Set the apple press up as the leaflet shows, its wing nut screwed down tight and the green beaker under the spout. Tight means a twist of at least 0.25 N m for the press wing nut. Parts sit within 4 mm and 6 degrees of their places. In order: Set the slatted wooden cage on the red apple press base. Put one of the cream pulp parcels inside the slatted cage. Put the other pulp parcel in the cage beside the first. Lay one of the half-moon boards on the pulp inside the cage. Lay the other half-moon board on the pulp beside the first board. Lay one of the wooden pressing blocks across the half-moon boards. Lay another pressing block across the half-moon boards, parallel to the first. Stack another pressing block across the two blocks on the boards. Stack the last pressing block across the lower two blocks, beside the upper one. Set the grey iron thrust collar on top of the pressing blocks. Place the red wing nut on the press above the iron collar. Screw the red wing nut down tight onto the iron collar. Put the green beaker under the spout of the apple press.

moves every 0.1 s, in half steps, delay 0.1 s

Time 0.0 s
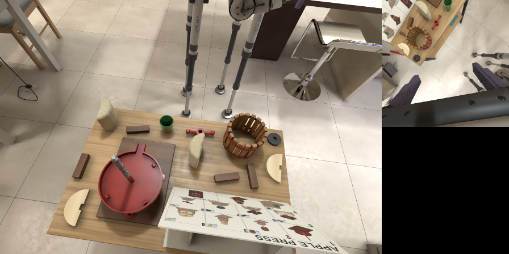C560 R570582411477595480433500574110e641585460

hold
B500499500
B502495500
B503489500
B505483500
B507478500
B508474500
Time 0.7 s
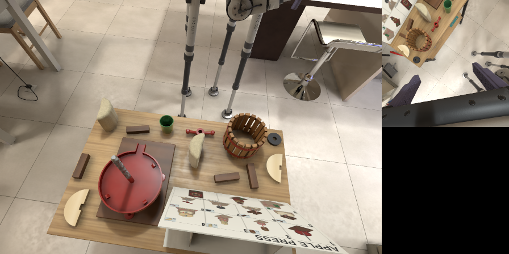C560 R567582410477595480433500574110e637585458

B509470500
B510467500
B512464501
B512461501
B513459500
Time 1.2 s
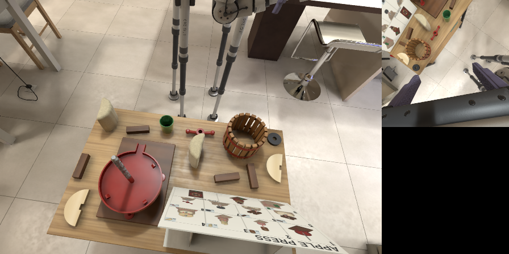C560 R551582403477595480433500574110e621585451

B513458500
B513457500
B513457500
B513458500
B512460501
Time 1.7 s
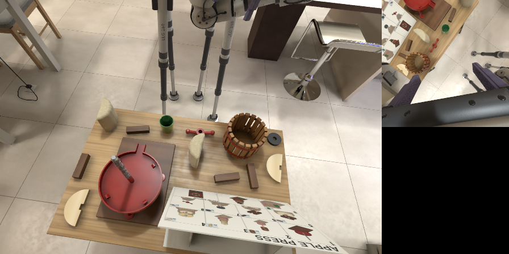C560 R529582393477595480433500574110e599585442

B511463501
B511466500
B510469500
B509472500
B507477500
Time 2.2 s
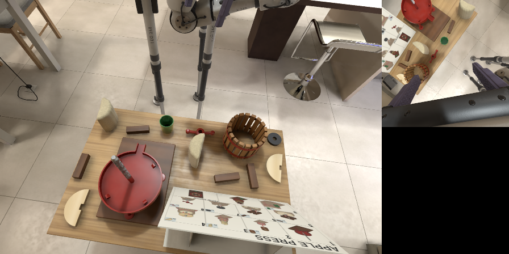C560 R510582385477595480433500574110e580585433

B505482500
B504487500
B502492500
hold
hold
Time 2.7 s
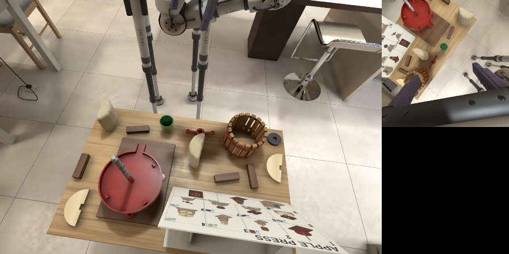C560 R501582381478595480433500574110e572585430

hold
hold
hold
hold
R510516490499496501500e503504524
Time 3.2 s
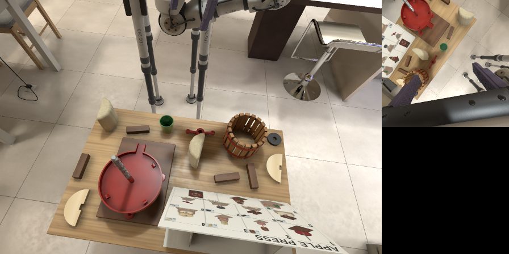C560 R502582381477595480433500574110e572585430

R521536478497490503460e505506550
R532554464496480504460e506508574
R540564458494474505460e508520567
R543568455491470505500
R543568455491468505460
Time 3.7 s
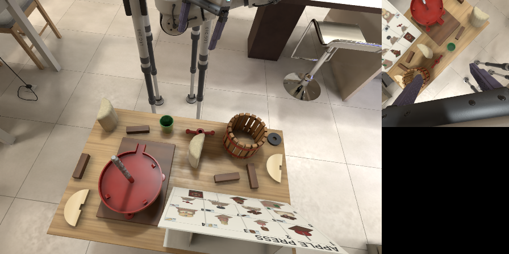C560 R509594373478594473422500563092e573588442

R540564458491466505460
R537560460488464505472
R537556463488464505500
R537554463490466504500
R535554462489466502500
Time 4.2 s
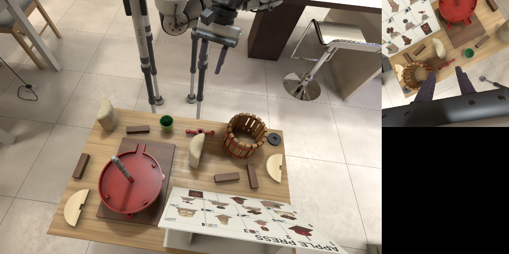C560 R519611362484590459406499535042e575598451

R535554464489466502500
R535554464489466502500
R535554464489466500500
R535554464489466500500
R538556465489466500500
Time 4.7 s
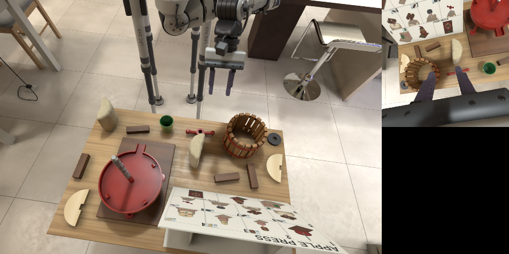C560 R529626352498585448400500503042e575603455

R541558462489466500500
R541562462489466500500
R540564460490468498500
R538562462490472498500
R534556469492476497500
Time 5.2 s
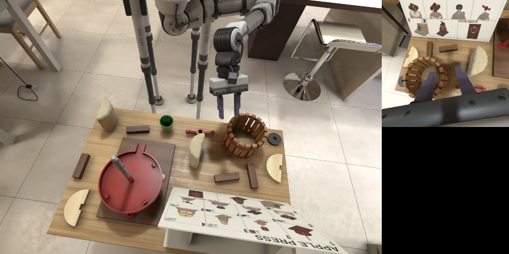C560 R540643341516580442404500473042e576607453

R526548475494482497500
R518536481496488498500
R513524488499492499500
R507512493
hold
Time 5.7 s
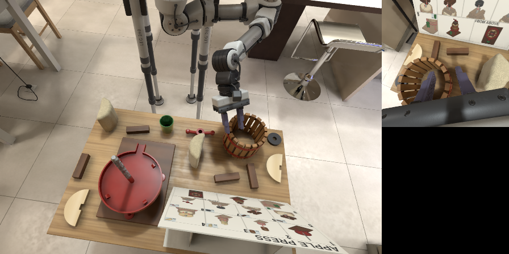C560 R545653336525578442408500461042e577613448

hold
hold
R506522497499498501500
R509546495
R506558495
R501554499
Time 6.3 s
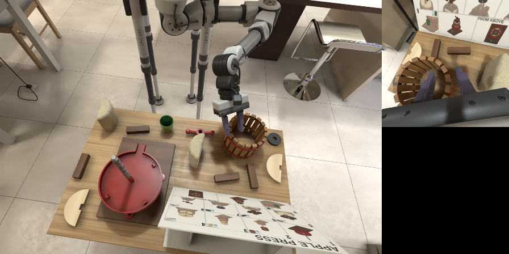C560 R547659336525578442408500460042e578616448

R500544500
R500532500
R500518500
hold
hold
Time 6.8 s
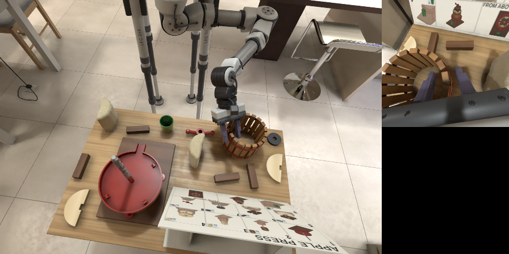C560 R547669335525578442408500460042e577622448

R499498501500500500460
R500500500500500500460
R500500500500500500460
R500500500500500500468
hold
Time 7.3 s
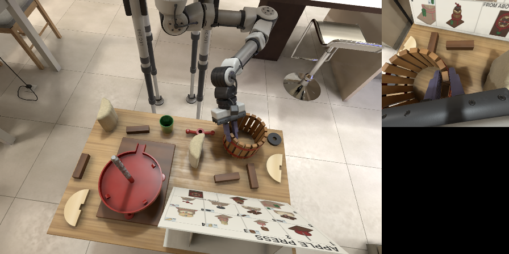C560 R547669335525578442408500460016e577623448

hold
R500496500
R497476500e500478494
R493450498
R479426492499504499500
R464410487500508497500
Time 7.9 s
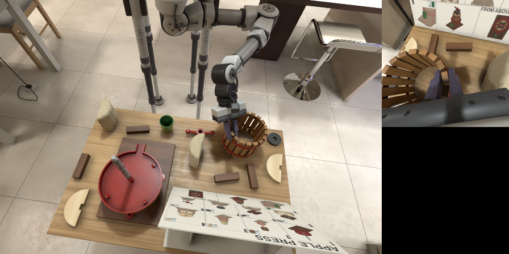C560 R546664335524578442408499460016e578619447

R448406483500512497500
R437410477500514497500
R430416472500516497500
R427420472500516497500
R423422473499516499500
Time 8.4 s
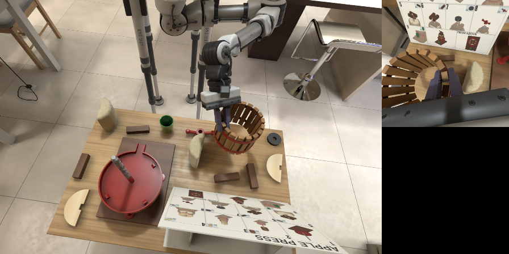C560 R532641330518578440405499470016e577606435

R420426473497518497500
R420428470497520497500
R419428469500520497500
R418428470500518497500
R416430472499520499500
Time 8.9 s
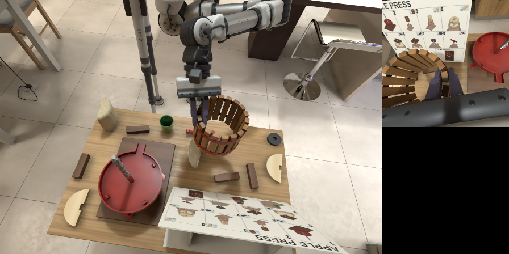C560 R510621322508578438401499486016e572594417

R415432470499520499500
R415432470499520499500
R412434470497520497500
R412436470497518497500e449484422
R412438470499518499500e443492419
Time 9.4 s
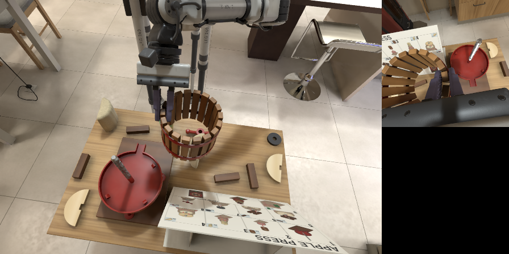C560 R487603314496578437400499505016e561583399

R409440470499518499500e438496419
R409442470499516499500e429494421
R405446468499516499500e425488431
R404454467497514500500e419498431
R405470468497512500500e420502438
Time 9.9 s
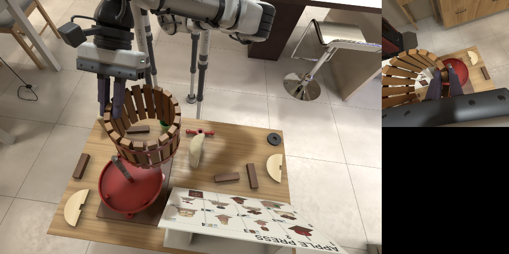C560 R462589305486578439402499521016e543581378

R416512472499510499500
R437554477499508499500
R466586488499504499500
R492604497499502499500
R503610503
